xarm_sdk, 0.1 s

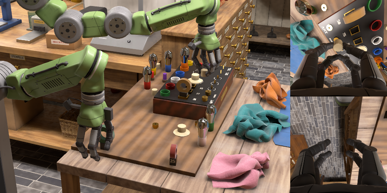R 503 -180 152, 0 0 -100, 0 100 0, 40, tips 18 -28 146, 18 28 146, -18 28 146, -18 -28 146. L 648 417 185, 5 10 -99, -90 44 0, 15, tips 19 14 145, 18 -17 145, -18 -5 145, -18 3 146. Base. Camera 1036 -1121 821, -34 84 -43, 93 38 0
right.set_servo_cartesian([502.9, -179.7, 152.1, -180.0, 0.0, 180.0])
right.set_gripper_position(268)
right.move_thumb(18.4, -27.8, 146.2)
right.move_index(18.4, 27.9, 146.5)
right.move_middle(-18.4, 28.2, 146.3)
right.move_ring(-18.4, -28.2, 146.4)
left.set_servo_cartesian([648.5, 417.1, 185.3, 179.9, 6.3, -115.8])
left.set_gripper_position(101)
left.move_thumb(18.5, 13.8, 144.9)
left.move_index(18.4, -17.1, 145.5)
left.move_middle(-18.4, -5.2, 145.3)
left.move_ring(-18.4, 3.5, 145.7)
base.move(0.0, 0.0, 0.0)

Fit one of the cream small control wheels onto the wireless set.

right.set_servo_cartesian([503.0, -179.5, 152.0, -180.0, 0.0, 180.0])
right.set_gripper_position(270)
right.move_thumb(18.4, -28.1, 146.3)
right.move_index(18.4, 28.2, 146.5)
right.move_middle(-18.4, 28.5, 146.5)
right.move_ring(-18.4, -28.5, 146.5)
left.set_servo_cartesian([659.7, 470.6, 168.0, 180.5, 7.0, -118.3])
left.set_gripper_position(2)
left.move_thumb(18.5, -21.3, 121.9)
left.move_index(18.4, 33.0, 106.2)
left.move_middle(-18.4, 40.9, 102.3)
left.move_ring(-18.4, -44.3, 98.9)
